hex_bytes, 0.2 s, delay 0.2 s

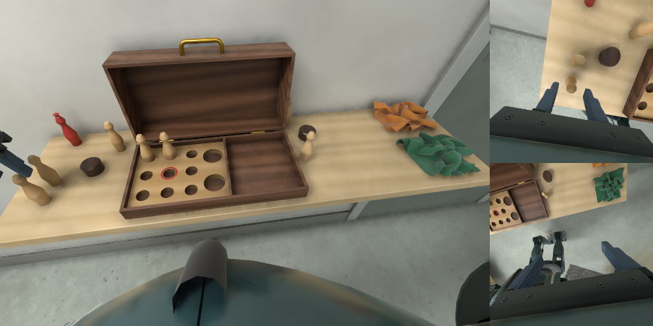R 302 -17 268, 0 100 0, 99 0 14, 110. L -479 353 294, -2 99 17, 99 0 13, 48. Base. Head -8 48. Camera 1314, 0 74 67, 100 0 0

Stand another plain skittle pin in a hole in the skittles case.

8008008008008008000007DF80C906800800800910800800800800800
